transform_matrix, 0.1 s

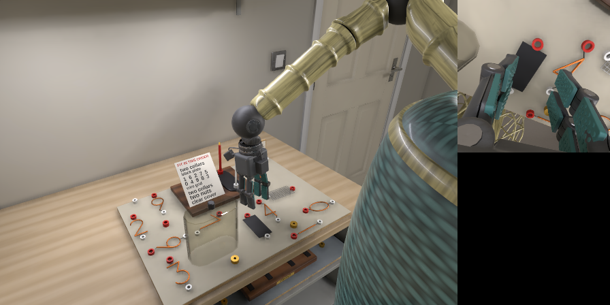R 541 91 104, -10 -6 -99, 40 -92 1, 48. Base. Camera -105 398 648, 82 -29 -49, -34 -94 -2
matrix: 0.912 0.398 -0.097 0.541 0.394 -0.917 -0.058 0.091 -0.112 0.014 -0.994 0.104; gripper: 0.048
base: 0.000 0.000 0.000

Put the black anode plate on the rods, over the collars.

matrix: 0.972 0.232 -0.029 0.511 0.231 -0.973 -0.010 0.093 -0.030 0.003 -1.000 0.071
base: 0.000 0.000 -0.001
